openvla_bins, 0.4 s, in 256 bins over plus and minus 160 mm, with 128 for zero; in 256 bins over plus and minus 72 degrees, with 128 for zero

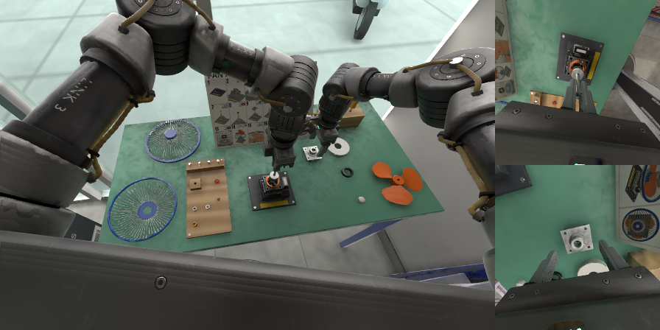R 267 -77 784, 0 53 85, -15 -84 52, 78. L 87 2 613, 0 53 85, 15 84 -53, 7. Camera 697, 0 -53 -85

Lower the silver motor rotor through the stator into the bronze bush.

128 128 128 128 128 128 180 127 137 142 128 128 128 0
